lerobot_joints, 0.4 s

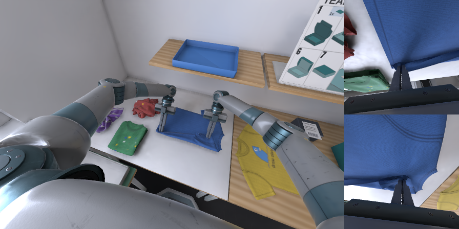R joints 61 11 -81 57 86 -98 46, 567 -78 810, -50 0 -86, -1 -100 0, 3. L joints 66 26 -98 63 103 -96 36, 518 227 811, -64 1 -76, -1 -100 0, 3. Torso joints 815. Base. Head 18 52. Camera 129 24 1532, 58 19 -79, 31 -95 0
{"right_j1.pos": 60.9, "right_j2.pos": 11.3, "right_j3.pos": -81.0, "right_j4.pos": 56.6, "right_j5.pos": 85.7, "right_j6.pos": -98.0, "right_j7.pos": 45.6, "right_grip.pos": 2, "left_j1.pos": 66.0, "left_j2.pos": 26.2, "left_j3.pos": -97.6, "left_j4.pos": 63.3, "left_j5.pos": 102.5, "left_j6.pos": -96.1, "left_j7.pos": 36.2, "left_grip.pos": 3, "t1.pos": 814.8, "forward.pos": 0.0, "left.pos": 0.0, "turn_left.pos": 0.0, "pan.pos": 18.1, "tilt.pos": 52.1}

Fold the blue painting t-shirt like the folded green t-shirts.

{"right_j1.pos": 61.0, "right_j2.pos": 11.3, "right_j3.pos": -81.0, "right_j4.pos": 56.3, "right_j5.pos": 85.7, "right_j6.pos": -98.0, "right_j7.pos": 45.5, "right_grip.pos": 14, "left_j1.pos": 66.0, "left_j2.pos": 26.1, "left_j3.pos": -97.6, "left_j4.pos": 63.2, "left_j5.pos": 102.6, "left_j6.pos": -96.2, "left_j7.pos": 36.1, "left_grip.pos": 14, "t1.pos": 814.8, "forward.pos": 0.1, "left.pos": 0.0, "turn_left.pos": 0.0, "pan.pos": 18.1, "tilt.pos": 52.1}
